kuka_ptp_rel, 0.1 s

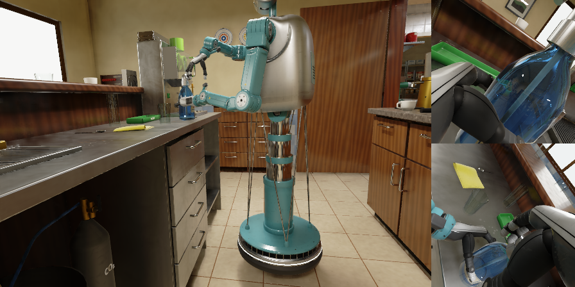R joints 96 19 -85 99 75 -63 30, 460 51 1144, 0 0 -100, 59 81 0, 77, tips 15 0 124, 21 92 125, 3 92 126. L joints 6 10 -22 103 -5 -23 97, 533 75 991, 55 -80 -25, -82 -57 0, 91, tips 15 8 124, 21 -100 126, 5 -96 125. Torso joints 400. Base. Camera -274 1358 1026, 43 -89 -18, -90 -43 -4

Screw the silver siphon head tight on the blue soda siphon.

R: PTP_REL {A1 0.90, A2 -0.07, A3 0.97, A4 -0.99, A5 1.52, A6 -0.93, A7 -1.17}
R: GRIP(67.0)
L: GRIP(75.0)
